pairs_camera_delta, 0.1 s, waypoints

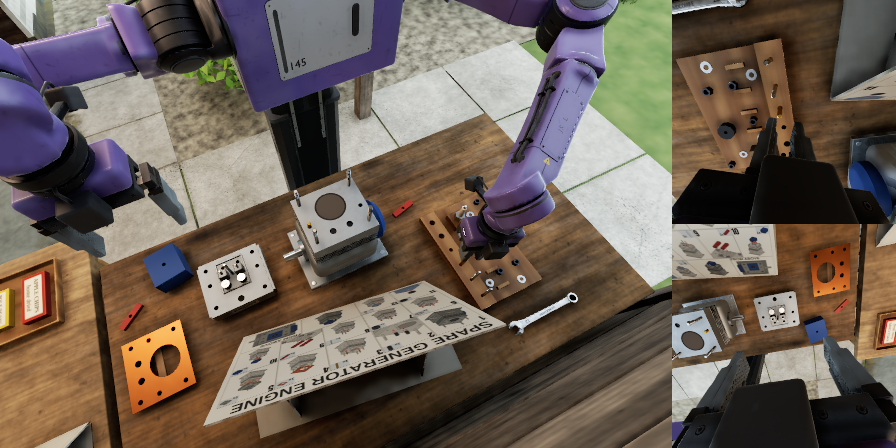R -253 5 417, 4 46 89, -91 39 -16, 94. L 278 59 672, 4 46 89, -100 9 -1, 20. Base. Camera 1539, -4 -46 -89

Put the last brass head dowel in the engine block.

R: position x=+0 y=+0 z=+0 rotation rx=+0.5 ry=+0.2 rz=-0.2 | L: position x=+7 y=+9 z=+15 rotation rx=-0.2 ry=+0.0 rz=-0.5 | base forward=+0 left=+0 turn_left=+0.0
